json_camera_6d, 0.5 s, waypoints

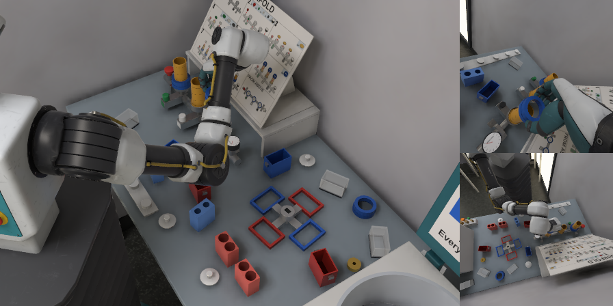R -38 -167 1462, -1 67 74, -77 -48 43, 53, tips 15 12 124, 21 81 125, 4 80 126, -12 75 122, -28 76 109. Base. Camera 1186, 0 -67 -74
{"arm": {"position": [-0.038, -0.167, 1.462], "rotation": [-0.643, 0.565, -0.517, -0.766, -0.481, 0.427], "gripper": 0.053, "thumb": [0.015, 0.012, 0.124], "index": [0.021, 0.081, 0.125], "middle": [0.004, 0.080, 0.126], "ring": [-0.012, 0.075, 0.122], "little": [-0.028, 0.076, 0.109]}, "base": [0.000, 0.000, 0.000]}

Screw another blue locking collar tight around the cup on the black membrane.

{"arm": {"position": [-0.037, -0.138, 1.495], "rotation": [-0.643, 0.568, -0.514, -0.766, -0.477, 0.431], "gripper": 0.038, "thumb": [0.015, 0.027, 0.122], "index": [0.020, 0.071, 0.125], "middle": [0.004, 0.075, 0.124], "ring": [-0.012, 0.075, 0.122], "little": [-0.028, 0.077, 0.109]}, "base": [0.000, 0.000, 0.000]}
